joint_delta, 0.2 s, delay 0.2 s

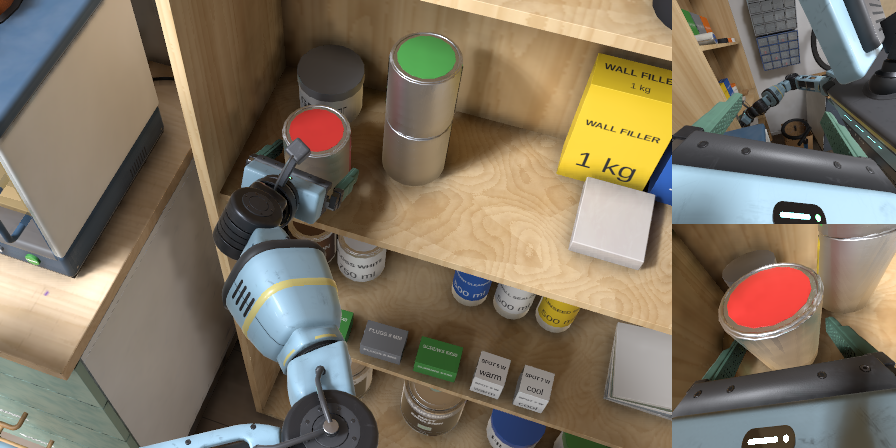R joints 110 62 -90 107 -154 53 75, 667 -356 50, 88 -8 -46, -10 -99 -1, 110. L joints 95 34 -17 113 -53 70 -38, 385 107 373, -16 -99 -7, -91 17 -38, 110. Torso joints 396. Camera 14 -624 992, 51 18 -84, 34 -94 0

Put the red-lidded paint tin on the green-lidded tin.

R489480503460494479496500 L500500500500500500499500
